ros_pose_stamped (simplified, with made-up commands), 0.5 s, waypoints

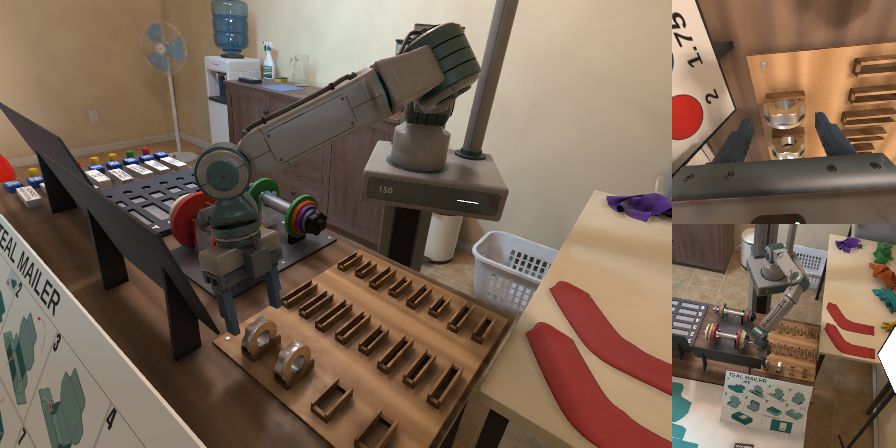R 639 -216 72, 10 20 -97, -89 45 0, 72. Base. Camera 1057 -20 471, -87 -16 -47, -22 97 7
pose: {position: {x: 0.6393, y: -0.2163, z: 0.0717}, orientation: {x: -0.521, y: 0.846, z: 0.061, w: 0.096}}
gripper: {position: 0.0718}
base: {forward: 0.0000, left: 0.0000, turn_left: 0.000}

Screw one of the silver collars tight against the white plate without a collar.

pose: {position: {x: 0.6419, y: -0.2099, z: 0.0299}, orientation: {x: -0.522, y: 0.846, z: 0.061, w: 0.095}}
